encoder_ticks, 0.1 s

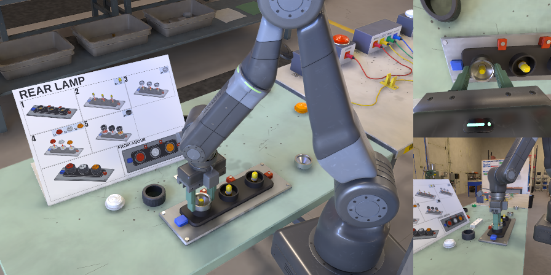R joints -57 34 114 0 32 40, 305 254 914, 0 0 -100, 29 -96 0, 50. Torso joints 504. Base. Camera -429 561 1700, 74 -32 -60, -38 -92 2
1402,2432,3349,2043,2410,2507,50,504,0,0,2048

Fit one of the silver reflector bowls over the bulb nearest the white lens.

1403,2434,3349,2042,2409,2508,64,504,0,0,2048
